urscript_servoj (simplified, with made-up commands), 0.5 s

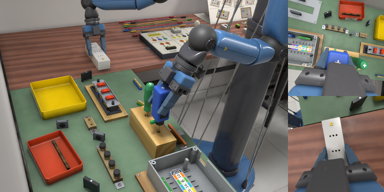R joints 25 23 59 21 -96 -123, 505 -328 48, -6 42 -90, 99 14 0, 55. L joints 11 -14 125 2 -81 -3, 444 279 175, 49 7 -87, 14 -99 0, 46. Torso joints 787. Base. Camera 738 907 684, -30 -76 -57, -95 31 8
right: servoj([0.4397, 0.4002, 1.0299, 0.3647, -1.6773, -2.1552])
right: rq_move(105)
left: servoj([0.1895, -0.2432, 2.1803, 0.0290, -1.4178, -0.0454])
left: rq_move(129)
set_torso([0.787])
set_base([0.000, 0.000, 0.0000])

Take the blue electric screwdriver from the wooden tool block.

right: servoj([0.3126, 0.3199, 1.3472, 0.4086, -1.8516, -1.9439])
right: rq_move(131)
left: servoj([0.1477, -0.0638, 2.3589, 0.0539, -1.7746, -0.0749])
left: rq_move(156)
set_base([0.000, 0.000, -0.0005])
